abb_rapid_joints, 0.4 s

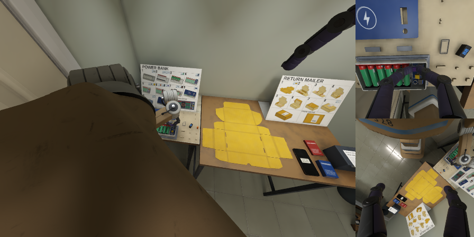R joints 161 -20 -132 58 15 95 156, 278 58 600, 0 0 -100, 0 100 0, 126, tips 0 -74 146, 0 74 147. L joints -6 17 10 102 65 -110 70, 239 467 47, 0 0 -100, 79 -61 0, 6, tips 0 11 146, 0 -12 147. Torso joints 674. Base. Head 60 52. Camera 51 68 684, 30 53 -79, 87 -50 0
T_ROB_R: MoveAbsJ [161.5,-19.9,-131.7,57.7,14.5,95.3,155.7], vmax, fine, tool0;
T_ROB_R: g_MoveTo 126.1;
T_ROB_R: Set_thumb [0.0,-74.4,146.1];
T_ROB_R: Set_index [0.0,73.7,146.7];
T_ROB_L: MoveAbsJ [-6.0,17.2,10.2,101.9,64.7,-109.9,70.1], vmax, fine, tool0;
T_ROB_L: g_MoveTo 6.2;
T_ROB_L: Set_thumb [0.0,11.0,146.1];
T_ROB_L: Set_index [0.0,-11.8,146.7];
Set_torso [674.3];
Set_base [0.0,0.0,0.0];
Set_head [60.0,52.5];

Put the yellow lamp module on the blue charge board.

T_ROB_R: Set_index [0.0,73.6,146.8];
T_ROB_L: MoveAbsJ [-1.5,18.1,0.1,101.0,63.1,-110.3,80.5], vmax, fine, tool0;
T_ROB_L: g_MoveTo 0.0;
T_ROB_L: Set_thumb [0.0,6.7,144.3];
T_ROB_L: Set_index [0.0,-6.1,144.7];
Set_base [-0.1,-0.1,0.0];
